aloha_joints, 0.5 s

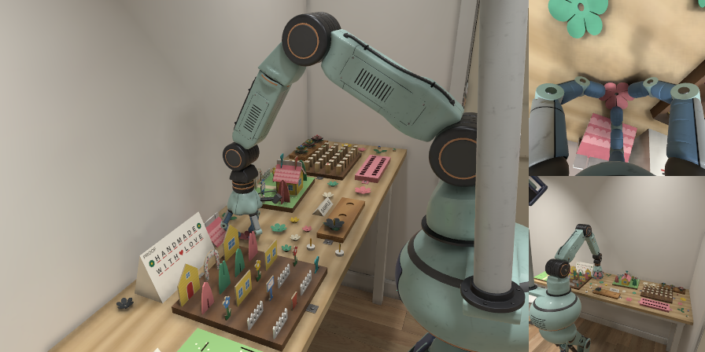R joints 2 45 99 1 29 -93, 499 -19 6, 1 0 -100, -1 100 0, 34, tips 0 -25 132, 22 12 133, -21 12 132. Torso joints 291. Base. Camera -28 827 616, 44 -81 -39, -89 -46 -5
[0.036, 0.782, 1.733, 0.009, 0.501, -1.621, 0.24, 0.000, -0.025, 0.132, 0.022, 0.012, 0.133, -0.021, 0.012, 0.132, 0.291, 0.000, 0.000, 0.000]

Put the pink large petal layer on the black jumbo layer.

[0.054, 0.711, 1.802, 0.014, 0.504, -1.643, 0.13, 0.000, -0.022, 0.131, 0.018, 0.011, 0.132, -0.019, 0.011, 0.131, 0.291, 0.000, 0.000, 0.000]
